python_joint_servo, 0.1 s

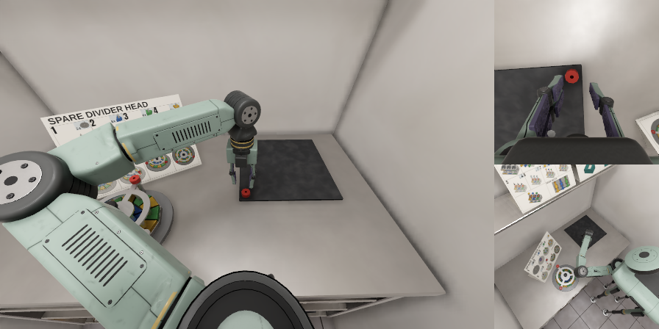R joints -66 108 75 122 67 92 -55, 608 4 95, 0 1 -100, 8 100 1, 45. Torso joints 594. Base. Camera 239 -2 509, 73 -2 -68, -2 -100 0
arm.servo_j([-1.145, 1.890, 1.314, 2.133, 1.172, 1.613, -0.957])
arm.gripper.move(0.045)
torso.move(0.594)
base.move(0.000, 0.000, 0.000)

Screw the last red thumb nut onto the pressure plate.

arm.servo_j([-1.123, 1.854, 1.361, 2.162, 1.222, 1.579, -1.027])
